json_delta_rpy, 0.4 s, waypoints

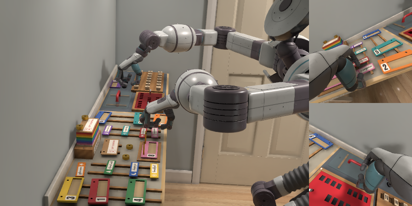R 813 -368 73, -12 14 -98, 99 4 -12, 4, tips 24 41 133, 27 76 136, 9 54 93. L 656 45 30, 1 -14 -99, -100 -7 0, 16, tips 24 -33 133, 26 -84 135, 8 -54 93. Base. Camera 616 1489 681, 3 -94 -35, -100 -5 4

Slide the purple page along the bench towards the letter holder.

{"right": {"position": {"x": 33.7, "y": -151.5, "z": 0.8}, "rotation": {"roll": -0.2, "pitch": 0.5, "yaw": 0.5}, "thumb": {"thumb_x": -0.1, "thumb_y": -0.6, "thumb_z": -0.2}, "index": {"index_x": 0.0, "index_y": -0.1, "index_z": 0.0}, "middle": {"middle_x": 0.0, "middle_y": 0.1, "middle_z": 0.2}}, "left": {"position": {"x": 0.3, "y": -0.3, "z": 1.0}, "rotation": {"roll": 0.0, "pitch": -0.1, "yaw": 0.1}, "thumb": {"thumb_x": -0.3, "thumb_y": -0.4, "thumb_z": -0.4}, "index": {"index_x": -0.5, "index_y": 0.4, "index_z": -0.2}, "middle": {"middle_x": 0.0, "middle_y": 0.0, "middle_z": 0.1}}, "base": {"forward": 0.1, "left": 0.0, "turn_left": 0.0}}
